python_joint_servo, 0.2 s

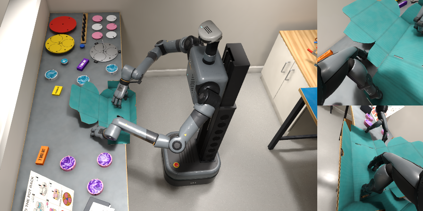R joints 33 45 -46 113 52 -61 7, 543 -58 874, -1 0 -100, 61 79 -1, 57, tips 17 10 124, 27 83 125, 6 83 124, -16 84 121. L joints 34 37 -25 84 62 -65 -1, 658 183 866, -13 -21 -97, -86 50 0, 96, tips 17 19 119, 30 -110 122, 6 -113 121, -19 -114 117. Torso joints 656. Base. Camera 523 1169 2408, -11 -61 -79, -99 11 5
right.servo_j([0.584, 0.791, -0.810, 1.971, 0.903, -1.067, 0.127])
right.gripper.move(0.057)
right.move_thumb(0.017, 0.010, 0.124)
right.move_index(0.027, 0.083, 0.125)
right.move_middle(0.006, 0.083, 0.124)
right.move_ring(-0.016, 0.084, 0.121)
left.servo_j([0.590, 0.645, -0.435, 1.472, 1.082, -1.128, -0.022])
left.gripper.move(0.096)
left.move_thumb(0.017, 0.019, 0.119)
left.move_index(0.030, -0.110, 0.122)
left.move_middle(0.006, -0.113, 0.121)
left.move_ring(-0.019, -0.114, 0.117)
torso.move(0.656)
base.move(0.000, 0.000, 0.000)

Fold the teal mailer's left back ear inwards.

right.servo_j([0.563, 0.778, -0.826, 1.937, 0.881, -1.026, 0.107])
right.move_index(0.026, 0.083, 0.125)
right.move_ring(-0.015, 0.083, 0.121)
left.servo_j([0.600, 0.640, -0.438, 1.448, 1.095, -1.134, -0.037])
left.move_thumb(0.017, 0.018, 0.119)
left.move_index(0.030, -0.114, 0.119)
left.move_middle(0.006, -0.113, 0.122)
left.move_ring(-0.019, -0.112, 0.118)
